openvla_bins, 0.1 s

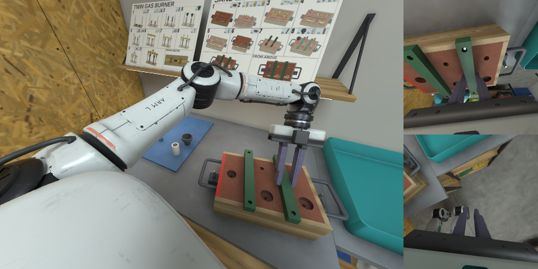R 396 290 83, 0 79 62, 51 53 -68, 20. L 253 143 409, -13 99 11, 97 15 -20, 28. Base. Head 45 38. Camera 478, 0 -79 -61

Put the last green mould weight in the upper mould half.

128 128 128 128 128 128 40 128 128 128 128 128 128 85 128 128 128 128 128
